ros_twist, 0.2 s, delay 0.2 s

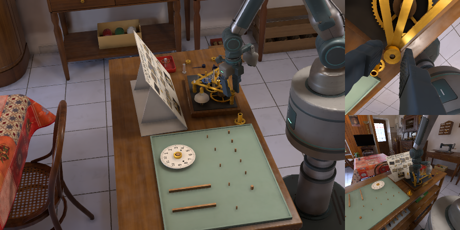R 399 -34 101, -8 -6 -99, -80 -59 10, 31. Base. Camera 555 1607 1242, 5 -79 -61, -100 -3 -5

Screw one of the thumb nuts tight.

twist: {linear: {x: 0.010, y: -0.001, z: -0.008}, angular: {x: -0.01, y: -0.01, z: 0.48}}
gripper: {position: 0.000}
cmd_vel: {linear: {x: 0.000, y: 0.000}, angular: {z: 0.00}}
